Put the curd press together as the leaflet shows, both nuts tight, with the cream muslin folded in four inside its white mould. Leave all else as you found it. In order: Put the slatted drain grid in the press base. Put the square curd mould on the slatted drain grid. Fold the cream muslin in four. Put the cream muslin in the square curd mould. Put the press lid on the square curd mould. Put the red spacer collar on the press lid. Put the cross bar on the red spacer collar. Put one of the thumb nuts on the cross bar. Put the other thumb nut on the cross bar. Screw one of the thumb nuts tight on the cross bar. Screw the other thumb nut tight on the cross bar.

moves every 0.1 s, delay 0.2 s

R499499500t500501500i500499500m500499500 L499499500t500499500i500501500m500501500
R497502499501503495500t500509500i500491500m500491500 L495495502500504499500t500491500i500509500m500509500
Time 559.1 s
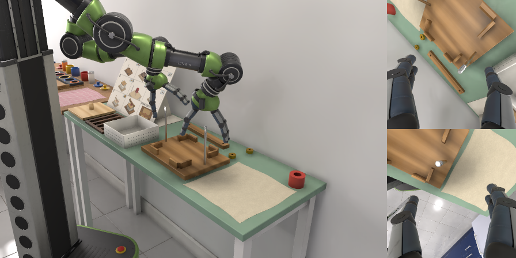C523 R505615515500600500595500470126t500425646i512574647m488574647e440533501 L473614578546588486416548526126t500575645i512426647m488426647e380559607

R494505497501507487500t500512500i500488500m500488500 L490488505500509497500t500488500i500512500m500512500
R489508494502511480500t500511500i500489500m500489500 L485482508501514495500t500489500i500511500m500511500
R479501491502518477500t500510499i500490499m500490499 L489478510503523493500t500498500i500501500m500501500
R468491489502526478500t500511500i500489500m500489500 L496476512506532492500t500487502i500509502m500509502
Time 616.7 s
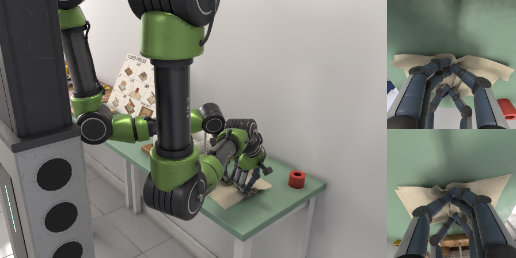C523 R538651492491599508420497440000t500494646i512507646m488505648e487595402 L527651507506599489580502560000t500507646i512491646m488495647e425595488

R498474501 L501474498
R498480500 L499480498
hold
hold
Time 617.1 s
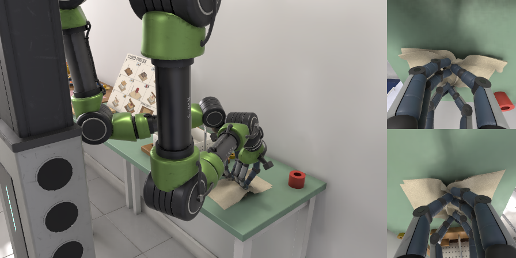C523 R538645493490599510420498440000t500495646i512507646m488505648e487595402 L528645507507599487580502560000t500507646i512491646m488495647e425595488

hold
L500499500
R499500499
hold
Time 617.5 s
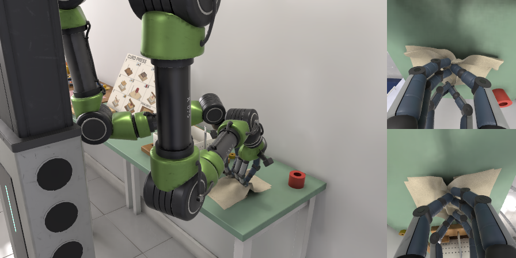C523 R538644493490599510420498440000t500495646i512507646m488504648e487595402 L527644507507599487580502560000t500507646i512491646m488495647e425595488

hold
R499500499
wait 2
R499488499 L499488500
R499474499 L500474500
R500457500 L500458500
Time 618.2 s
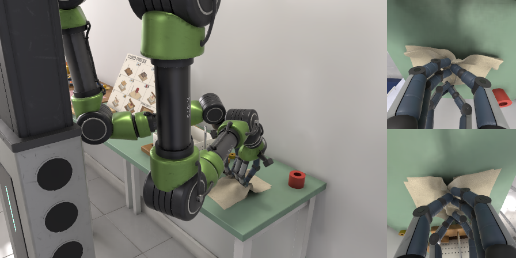C523 R537643493490599510420498440000t500495646i512507646m488505648e487595402 L527643507507599487580502559000t500507646i512491646m488495647e425595488

R501447501 L501448500
R506442504 L505442503
R511442507 L511441506
R521446512 L520445512500499500500
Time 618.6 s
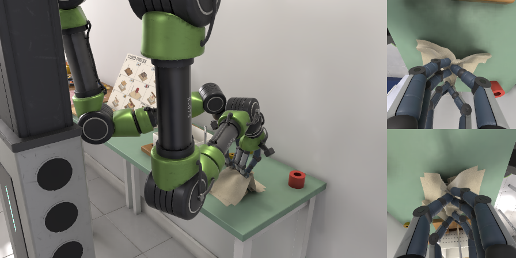C523 R538631493490599510420498440000t500495646i512507646m488504648e488595404 L528631507507599487580502560000t500507646i512491646m488495647e428595489

R529452517 L529451517
R538460523500499500500 L537460523
R544467526501499500500 L543468527500499499500
R547473529 L546474529
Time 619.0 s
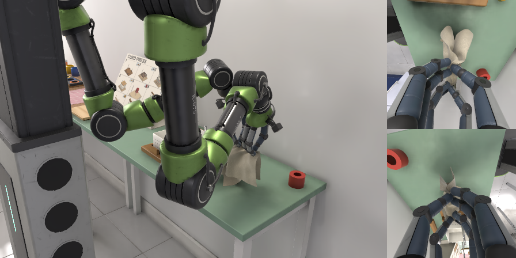C523 R545614497490599510420498440000t500495646i512507646m488504648e496594416 L534614511507599487580502560000t500507646i512491646m488495647e441592492

R547477528501499499500 L546477528501499499500
R542481526 L542480525501499499500
R535485521 L534484521
R523489513501500499500 L522490514
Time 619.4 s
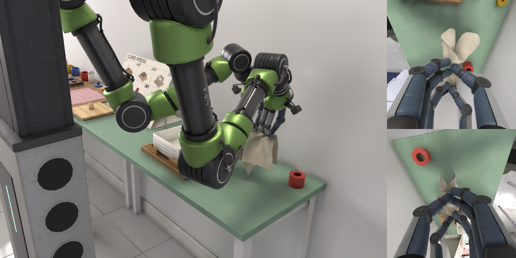C523 R561605507490599511421498439000t500495646i512507646m488504648e507589429 L551605521508599487579501561000t500507646i512491646m488495647e456585497

L510494507
hold
hold
hold
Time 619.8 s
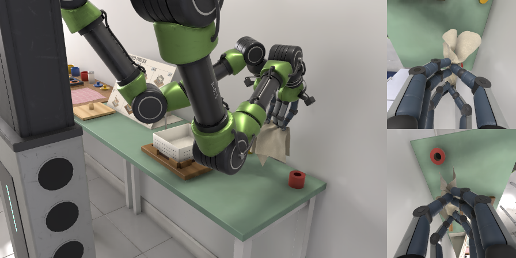C523 R567603511490599511421499439000t500495646i512507646m488504648e511587433 L557603524508599488579501561000t500507646i512491646m488495647e462582499

R499500500 L500499500500500499500
L500500500
hold
hold
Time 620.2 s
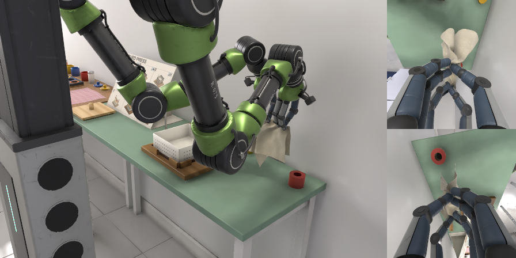C523 R567603511491599511421499439000t500495646i512507646m488504648e511587433 L557603524509599488579500561000t500507646i512491646m488495647e461582499

hold
hold
R499499500
hold
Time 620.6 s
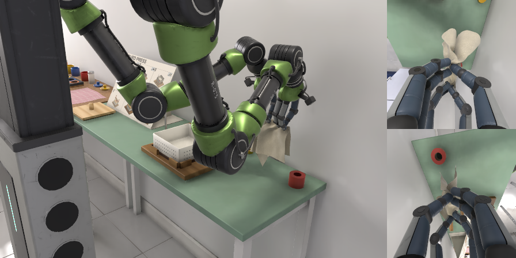C523 R567603511491599511421499439000t500495646i512507646m488504648e511587433 L557603525509599488579500561000t500507646i512491646m488495647e461583499

hold
hold
hold
hold
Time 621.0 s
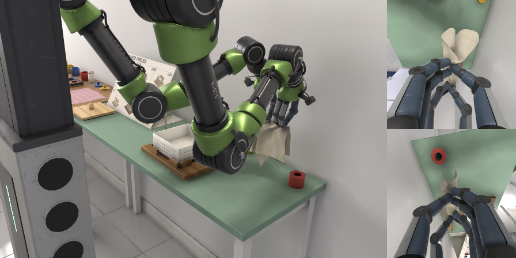C523 R567603511491599511421499439000t500495646i512507646m488504648e511587433 L557603525509599488579500561000t500507646i512491646m488495647e461583499

hold
hold
hold
hold
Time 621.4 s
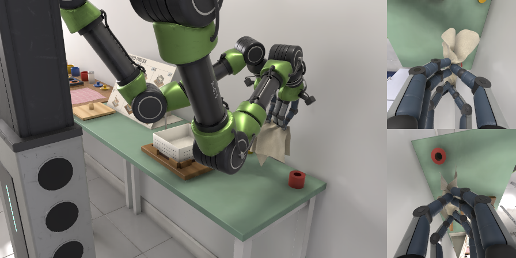C523 R567603511491599511421499439000t500495646i512507646m488504648e511587433 L557603525509599488579500561000t500507646i512491646m488495647e461583499

hold
B500505500
B501515500
B502528500
B503540500
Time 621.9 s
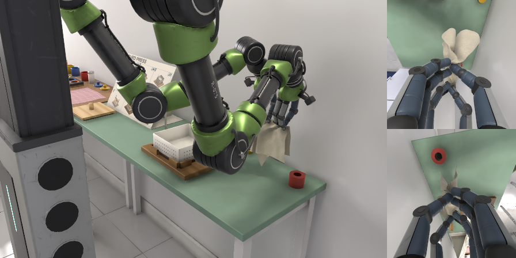C523 R566603512490599512421499439000t500495646i512507646m488504648e510587435 L556603525509599488579500561000t500507646i512491646m488495647e460583501

B504550500
B504558500
B505564500
B505567499
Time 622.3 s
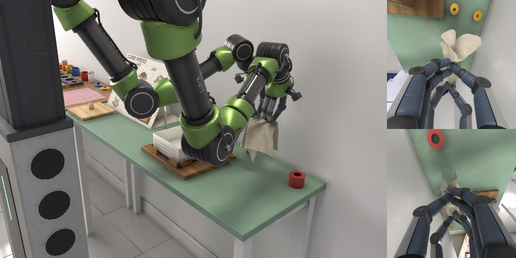C523 R556603526491599512421500439000t500495646i512507646m488504648e498587451 L546603539509599488579500561000t500507646i512491646m488495647e448583517

B505568499
B504567500
B504563500
B504557500
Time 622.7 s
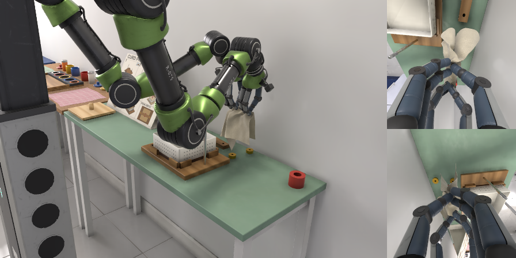C523 R540603548490599512421499439000t500495646i512507646m488504648e481587473 L529603562509599488579500561000t500507646i512491646m488495647e432583539

B504549500
B503539500
B502527500
B501515500
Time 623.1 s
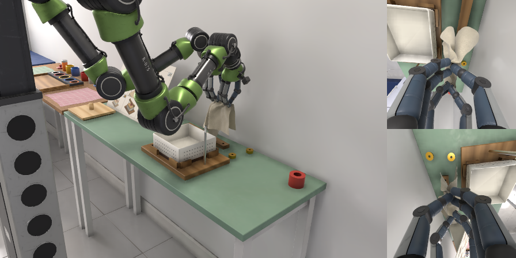C523 R526603567491599511421500439000t500495646i512507646m488504648e469587490 L515603581509599487579500561000t500507646i512491646m488495647e420583556

hold
R501499497
hold
hold
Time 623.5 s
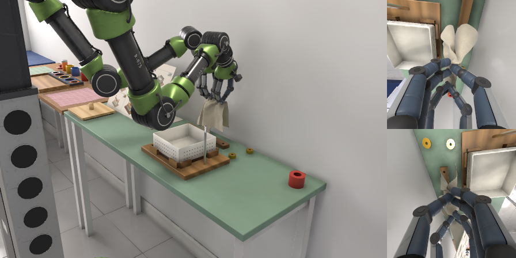C523 R523603571491599511421500439000t500495646i512507646m488504648e467587493 L512603584509599488579500561000t500507646i512491646m488495647e417583559

hold
hold
hold
hold
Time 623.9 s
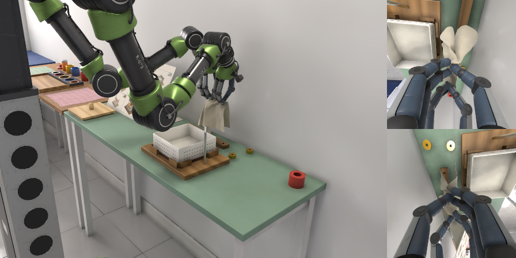C523 R523603571491599511421499439000t500495646i512507646m488504648e467587493 L513603584509599488579500561000t500507646i512491646m488495647e417583559

hold
hold
hold
hold
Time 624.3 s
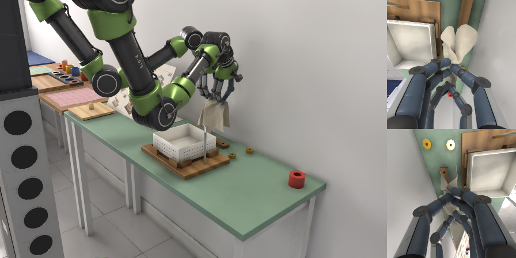C523 R523603571491599512421500439000t500495646i512507646m488504648e467587493 L513603584509599488579500561000t500507646i512491646m488495647e417583559

hold
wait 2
B500499500
B500494500
B499485500
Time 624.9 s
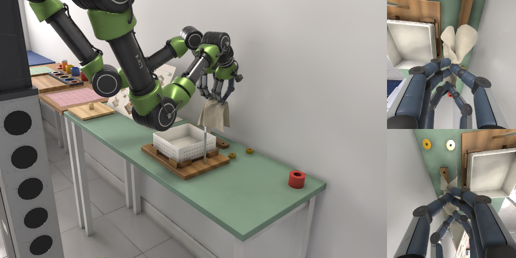C523 R523603571491599511421499439000t500495646i512507646m488504648e467587493 L513603584509599488579500561000t500507646i512491646m488495647e417583559

B499474500
B498464500
B498455500
B498447499
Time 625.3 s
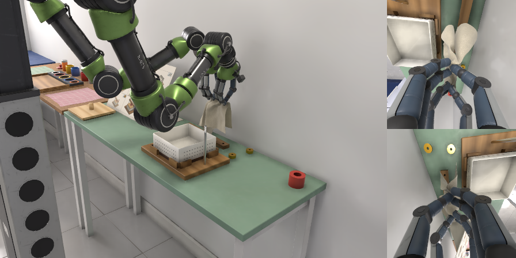C523 R527603566491599511421500439000t500495646i512507646m488504648e473587486 L517603579509599487579500561000t500507646i512491646m488495647e423583552

B498441499
B497436499
B497433500
B497432500
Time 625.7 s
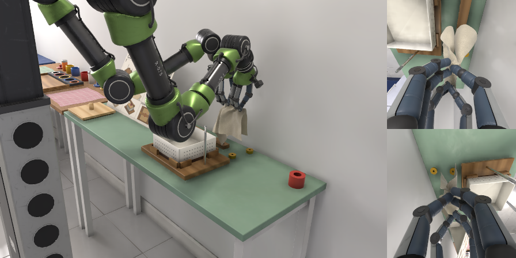C523 R544603545491599511421499439000t500495646i512507646m488504648e487587467 L533603558509599488579500561000t500507646i512491646m488495647e438583533

B497433499
B497435499
B497439499
B497445500
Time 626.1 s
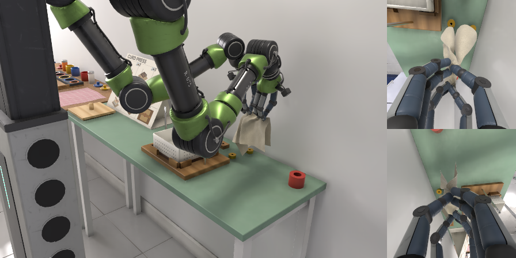C523 R561603522491599512420500439000t500495646i512507646m488504648e504587445 L551603535509599488579500561000t500507646i512491646m488495647e455583511

B498452499
B499460500
B499469500
B499480500
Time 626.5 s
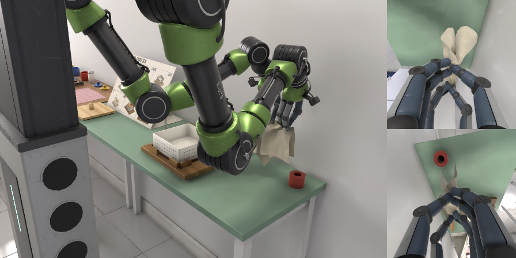C523 R573603507490599512420500440000t500495646i512507646m488504648e517587428 L562603520509599488579500561000t500507646i512491646m488495647e468583495

B499490499
hold
hold
hold
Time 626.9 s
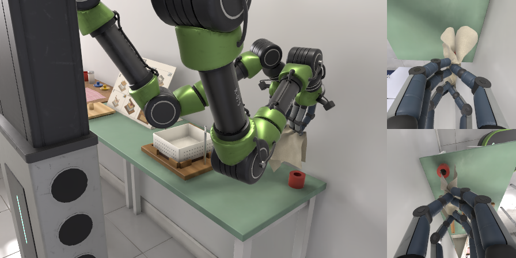C523 R577603501490599512420499440000t500495646i512507646m488504648e520587424 L567603514509599488579500561000t500507646i512491646m488495647e471583490

hold
hold
hold
hold
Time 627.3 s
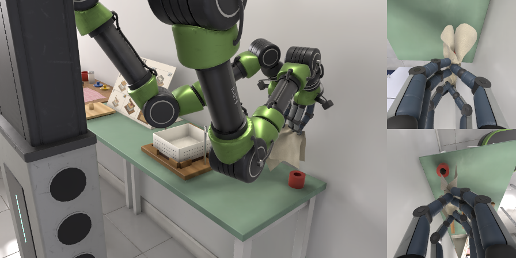C523 R577603501491599511420499440000t500495646i512507646m488504648e520587424 L566603515509599488579500561000t500507646i512491646m488495647e471583490

hold
hold
hold
hold
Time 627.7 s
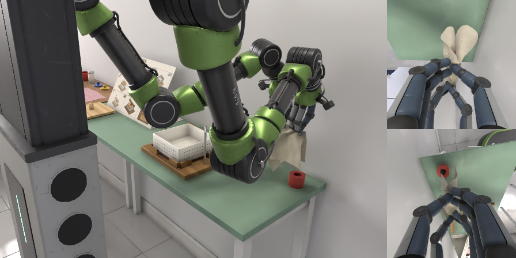C523 R577603501491599512420500440000t500495646i512507646m488504648e520587424 L567603515509599488579500561000t500507646i512491646m488495647e471583490

hold
hold
R487499495 L487500495
R474500490 L474500490
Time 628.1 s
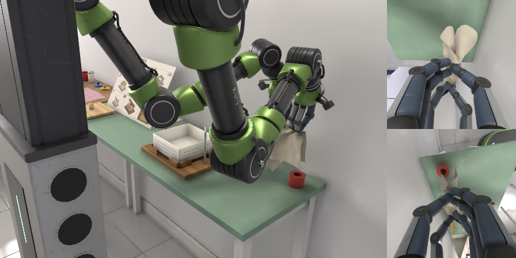C523 R577603501491599512420499440000t500495646i512507646m488504648e520587424 L567603515509599488579500561000t500507646i512491646m488495647e471583490

R459501484 L459501484
R450501481 L450500481
R445501479 L445501479
R443501478 L444501478
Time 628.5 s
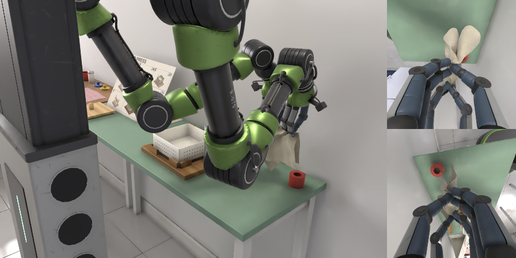C523 R567603497491599512420500440000t500495646i512507646m488504648e514590419 L557603511509599488579500561000t500507646i512491646m488495647e463587487

R443501478 L444502478
R444502478 L444502478
R445503478500500500500 L445502478
R446504478 L446504478
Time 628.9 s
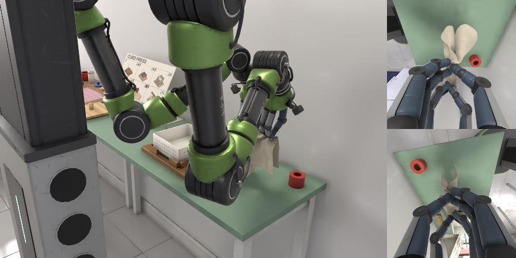C523 R549604490491599512420500440000t500495646i512507646m488504648e505594409 L539604504510599488579500561000t500507646i512491646m488495647e447593483

R450509478 L449508479
R454514479 L454514479
R460520480 L460520480
R466525482 L466525482
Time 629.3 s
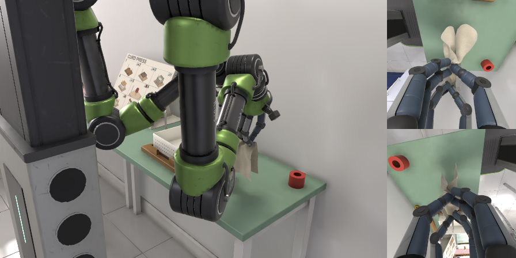C523 R533606484492599512420501440000t500495646i512507646m488504648e498595397 L523606497510599488579500561000t500507646i512491646m488495647e431595479

R473529484 L472529484
R478531485 L477530486
R482530487 L482530487
R486526489 L486527489
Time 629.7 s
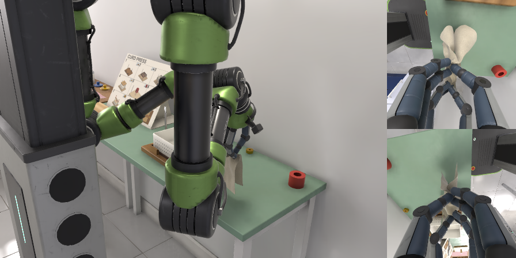C523 R523616478491599512420500440000t500495646i512507646m488504648e494595385 L512616491509599488579500561000t500507646i512491646m488495647e416595477

R491518492 L491519492
R495510495 L495510496
hold
hold
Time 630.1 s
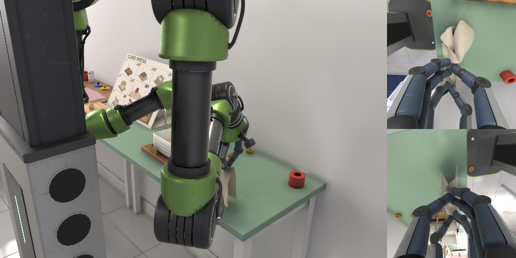C523 R520621476491599512420500440000t500495646i512507646m488504648e493594379 L510621489509599488579500561000t500507646i512491646m488495647e410594476

R499500500
hold
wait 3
R500507501 L500507500500501500500
R502515502 L501515502
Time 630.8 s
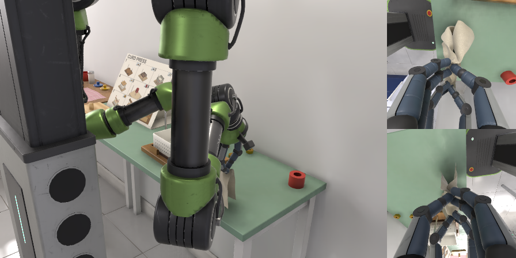C523 R520622476491599512420500440000t500495646i512507646m488504648e493594379 L510622489509599488579500561000t500507646i512491646m488495647e409594476

R506520506 L505521505
R510521509 L510522509
R515518513 L515519513
R518516515 L518516515
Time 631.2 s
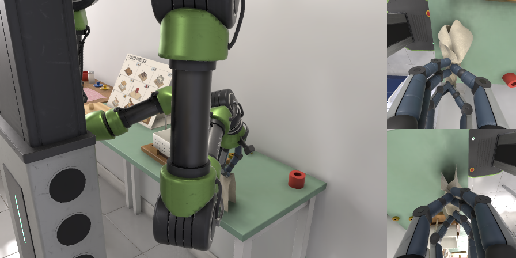C523 R521627477491599512420500440000t500495646i512507646m488504648e493594379 L511627490509599488580500560000t500507646i512491646m488495647e410594476

R520515516 L519515516
R520516516 L519516516
R519517515 L519517515501500499500
R518518515 L518518515
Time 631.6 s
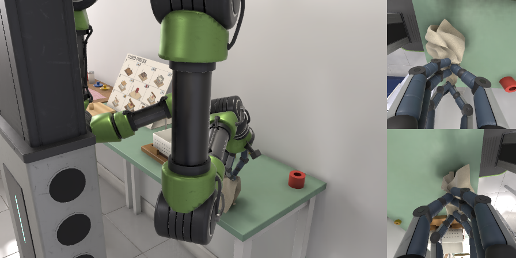C523 R527632482491599512420500440000t500495646i512507646m488504648e494595384 L517632496509599487580501560000t500507646i512491646m488495647e415595476

R516519514 L517519514
R515521513 L515521513
R514523511 L514522512
R513524510 L512524511
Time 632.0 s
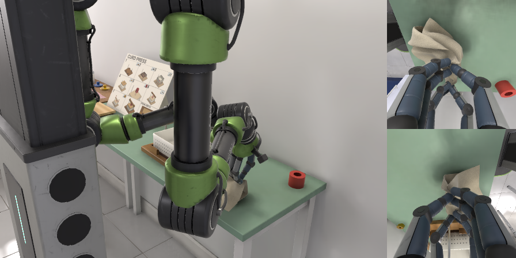C523 R533639487491599511420500440000t500495646i512507646m488504648e495595390 L523639500509599488580500560000t500507646i512491646m488495647e420595477

R511523509 L511523509
R509521507 L509521507
R505514505 L505514504
hold
